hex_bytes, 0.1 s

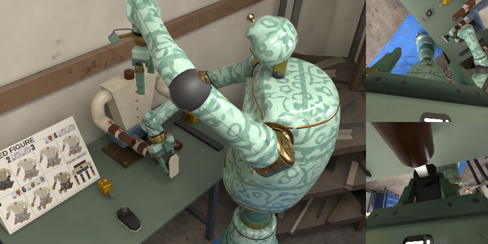R -24 1148 1174, 39 84 -37, 69 0 73, 49. L -94 612 991, 0 100 0, 17 0 99, 110. Base. Camera 1268, 1 61 79, 100 -2 0

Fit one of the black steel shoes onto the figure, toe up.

81D8077F480480C7FDA22800800800800800800000800800800
